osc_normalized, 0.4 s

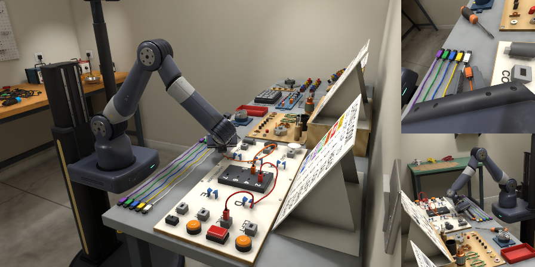R 453 196 18, -38 70 -61, 88 48 0, 25. Base. Camera 924 -781 511, -46 81 -37, 88 48 -6

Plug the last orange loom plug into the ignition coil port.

[-0.002, 0.005, 0.001, -0.003, 0.000, 0.003, 1.00, 0.000, 0.000, 0.000]
